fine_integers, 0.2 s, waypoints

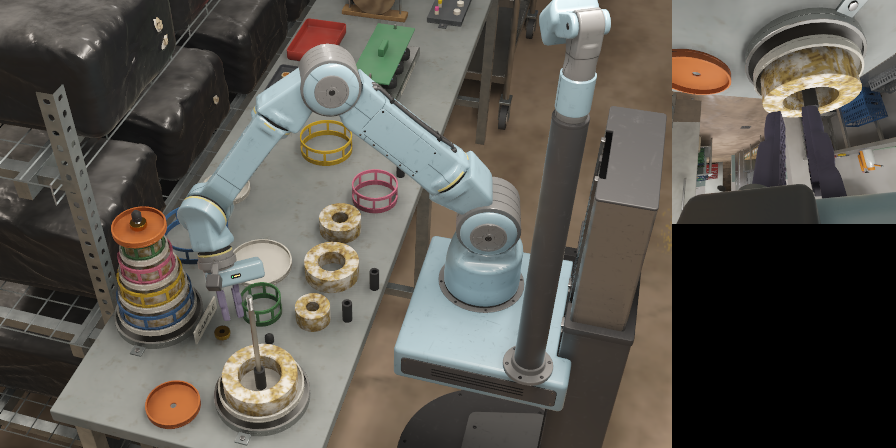R 476 274 128, -30 42 -86, -82 -58 1, 14. Base. Camera -85 1289 1382, 24 -70 -68, -95 -30 -3
47633,27438,12758,-24994,12955,6967,1358,0,0,0

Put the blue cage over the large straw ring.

50563,23338,13813,-24389,14213,6294,1358,1,3,1
